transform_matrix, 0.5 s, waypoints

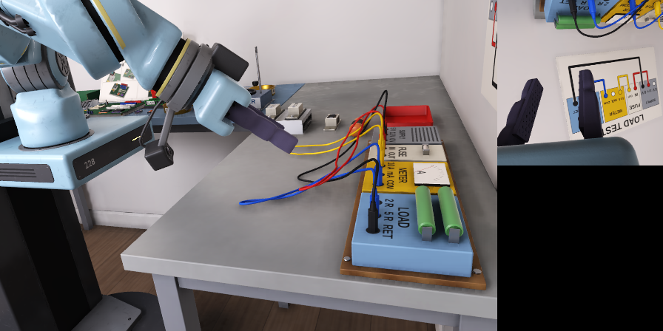R 690 -299 184, 67 38 -64, -50 87 0, 40. Base. Camera 814 -680 296, -35 87 -35, 94 33 -12
matrix: -0.556 -0.497 0.667 0.690 -0.321 0.868 0.379 -0.299 -0.767 -0.004 -0.642 0.184; gripper: 0.040
base: 0.000 0.000 0.000

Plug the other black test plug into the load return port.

done
